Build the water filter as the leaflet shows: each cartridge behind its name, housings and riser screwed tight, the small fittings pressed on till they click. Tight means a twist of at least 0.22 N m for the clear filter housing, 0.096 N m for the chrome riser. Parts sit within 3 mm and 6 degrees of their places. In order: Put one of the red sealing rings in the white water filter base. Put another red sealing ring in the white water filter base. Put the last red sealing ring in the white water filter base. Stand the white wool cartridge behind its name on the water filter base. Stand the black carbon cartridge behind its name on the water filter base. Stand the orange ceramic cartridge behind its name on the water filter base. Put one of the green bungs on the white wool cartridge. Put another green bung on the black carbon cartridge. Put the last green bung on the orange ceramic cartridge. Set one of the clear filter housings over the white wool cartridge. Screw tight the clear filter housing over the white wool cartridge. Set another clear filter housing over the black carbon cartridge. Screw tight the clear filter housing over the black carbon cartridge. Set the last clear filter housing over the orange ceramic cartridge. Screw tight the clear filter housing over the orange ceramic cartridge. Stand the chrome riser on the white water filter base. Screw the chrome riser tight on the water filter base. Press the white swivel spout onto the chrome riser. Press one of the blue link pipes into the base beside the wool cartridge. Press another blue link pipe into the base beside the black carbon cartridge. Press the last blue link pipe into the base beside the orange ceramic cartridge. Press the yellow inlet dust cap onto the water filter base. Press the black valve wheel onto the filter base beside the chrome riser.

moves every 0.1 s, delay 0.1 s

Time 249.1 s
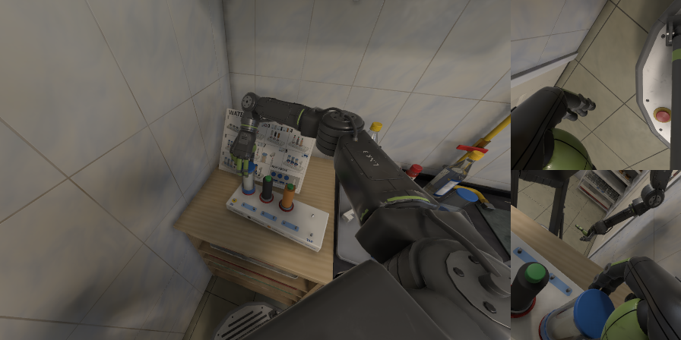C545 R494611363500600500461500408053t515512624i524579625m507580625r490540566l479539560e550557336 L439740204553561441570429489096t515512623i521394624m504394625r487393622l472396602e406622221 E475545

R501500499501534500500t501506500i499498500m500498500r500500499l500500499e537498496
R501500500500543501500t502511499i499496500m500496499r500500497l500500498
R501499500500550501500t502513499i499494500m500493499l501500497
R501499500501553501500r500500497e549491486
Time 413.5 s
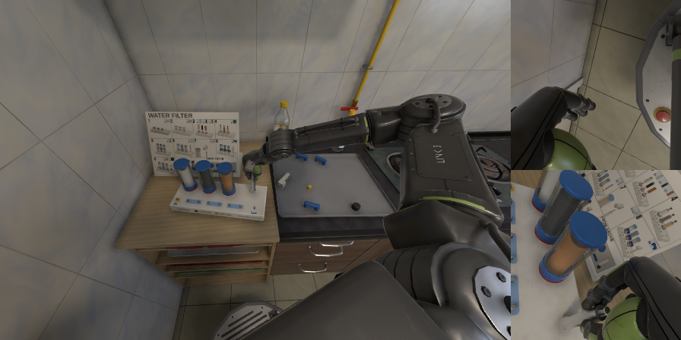C545 R497618358500600500443501582011t515532624i524554626m506563626r490540566l478539559e583545327 L438739204553561441570429489096t515512623i521394624m504394625r487393622l472396602e405621221 E475545

R499498500501550500500t501512496i498495497m500493497r500501498l501501498
R499498500501552500500t502518494i498493496m499489496r500500497
R500498501501552500500t502518494i498492497m499488495l501501497e454502514
R501498501501552500500i499495498r500500497
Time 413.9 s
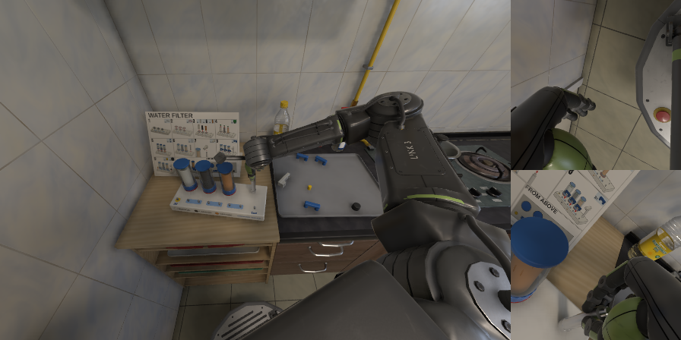C545 R497618359499600499515501599005t516537623i523550624m506562626r490540564l479540557e566546333 L439739204553561441570429489096t515512623i521394624m504394625r487393622l472396602e406621221 E475545

R501498500501552500500t500513496i499497499r500500497l500500498e453499507
R502498500501552499500t499510497i500499500m500489496r500500497l500500498
R502497499500550499500t499509497r500500497l500500498e464506502
R502498498500542500500m499489495l500501498e471505501
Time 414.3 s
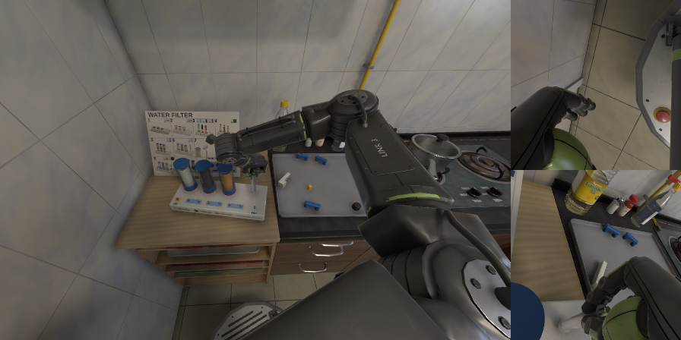C545 R498617360500600500579500561005t516537624i523551624m507563626r491540560l479540554e549546335 L439738204553561441570429489096t515512623i521394624m504394625r487393622l472396602e405620221 E475545

R502498498500531500500t499511496i499498499m499487494r500501497l500501498e478499500
R502498498500517500500t499513495i499497498m499486493l500501498
R501498497500506500500t499515494i499496498m499485493r499501498l500501498
Rr499501499
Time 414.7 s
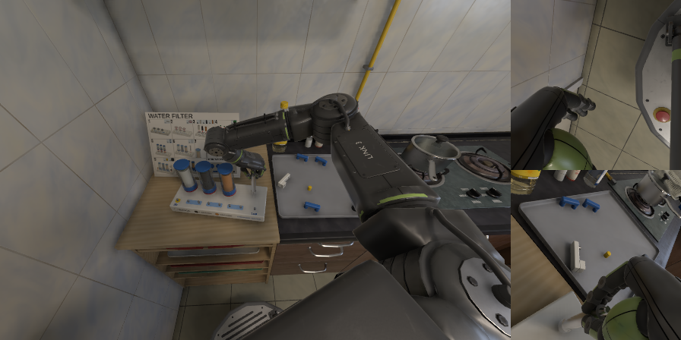C545 R498619359500600500594500535005t516537623i523550624m507563626r490541557l478541552e543548335 L439740204553561441570429489096t515512623i521394624m504394625r487393622l472396602e407621220 E475545

Rm499485493
R501499498500500500500r500502499
hold
R500498498
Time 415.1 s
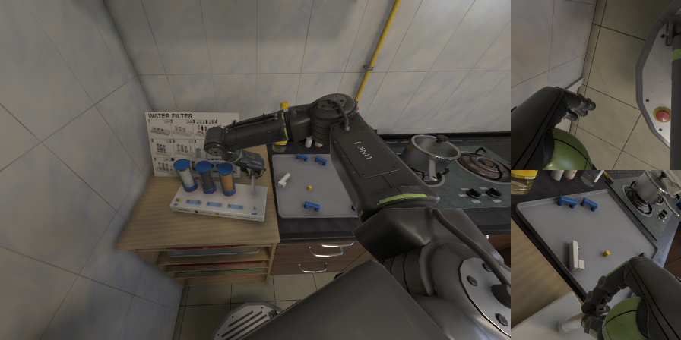C545 R498619360500600500594500534004t516538623i524550624m507563626r490543556l478542551e543548335 L439740204553561441570429489096t515512623i521394624m504394625r487393622l472396602e406621221 E475545

hold
R501499499500500500500
Rt498515494i499498499m498484492
hold
hold
